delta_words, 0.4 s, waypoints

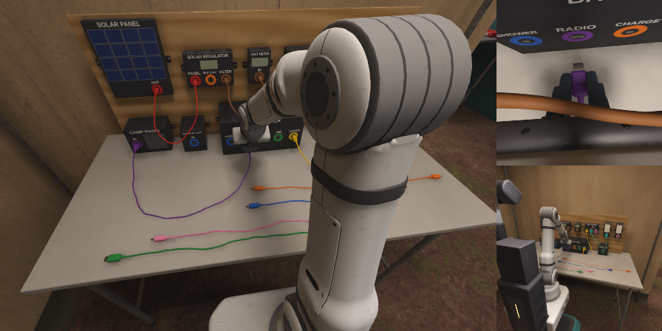R 2 475 582, -7 87 49, 99 0 14, 17. Base. Head -8 44. Camera 550, 0 70 72, 100 0 0

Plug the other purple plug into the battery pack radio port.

R left 2 away 33 tipaway 0 close 17 B500500500
